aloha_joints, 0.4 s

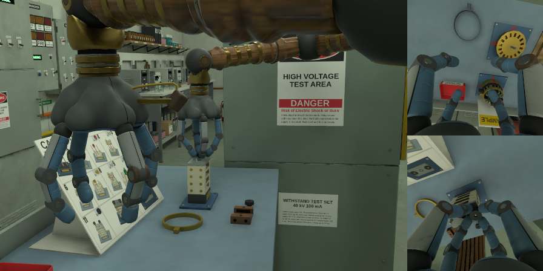R joints 39 86 -97 93 86 -83 -163, 730 -178 996, 0 0 -100, -80 -60 0, 26, tips 0 -22 179, 24 0 179, 0 23 179, -23 0 178. L joints 87 84 -86 113 86 -96 4, 539 541 1079, 0 0 -100, -93 37 0, 99, tips 0 59 179, 60 0 179, 0 -59 179, -59 0 179. Torso joints 387. Camera 154 1022 1274, 42 -89 -17, -91 -42 -2
[1.514, 1.475, -1.500, 1.977, 1.508, -1.672, 0.072, 0.51, 0.000, 0.059, 0.179, 0.060, 0.000, 0.179, 0.000, -0.059, 0.179, -0.059, 0.000, 0.179, 0.680, 1.503, -1.685, 1.618, 1.498, -1.456, -2.844, 0.13, 0.000, -0.022, 0.179, 0.024, 0.000, 0.179, 0.000, 0.023, 0.179, -0.023, 0.000, 0.178, 0.387]

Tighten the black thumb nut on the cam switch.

[1.513, 1.477, -1.497, 1.976, 1.512, -1.674, 0.072, 0.51, 0.000, 0.059, 0.179, 0.060, 0.000, 0.179, 0.000, -0.060, 0.179, -0.060, 0.000, 0.179, 0.681, 1.501, -1.680, 1.617, 1.497, -1.462, -2.422, 0.03, 0.000, -0.013, 0.174, 0.010, 0.000, 0.172, -0.001, 0.009, 0.171, -0.009, 0.000, 0.172, 0.385]
